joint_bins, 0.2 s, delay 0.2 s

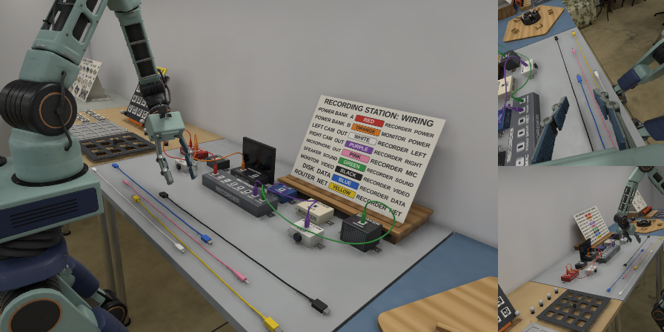R joints -24 30 4 127 -43 59 -21, 343 -11 141, -7 -67 -74, -99 11 0, 60. Torso joints 370. Base. Camera -103 -822 533, 61 70 -37, 76 -64 3

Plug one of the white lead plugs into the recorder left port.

122 150 118 140 112 118 156 110 128 128 128 128
